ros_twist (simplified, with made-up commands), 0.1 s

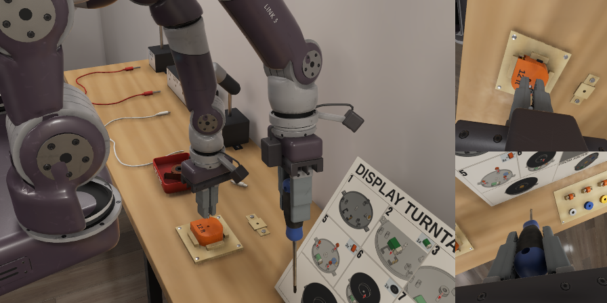R 366 -292 1120, -5 -19 -98, -33 -92 20, 33. L 380 -24 938, -1 1 -100, 100 -1 -1, 8. Base. Camera -80 -723 1589, 51 69 -52, 81 -58 1

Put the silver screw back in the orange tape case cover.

right_twist: {linear: {x: 0.000, y: 0.000, z: 0.000}, angular: {x: 0.00, y: 0.00, z: 0.00}}
right_gripper: {position: 0.001}
left_twist: {linear: {x: 0.000, y: -0.006, z: -0.019}, angular: {x: 0.00, y: 0.00, z: 0.00}}
left_gripper: {position: 0.007}
cmd_vel: {linear: {x: 0.000, y: 0.000}, angular: {z: 0.00}}
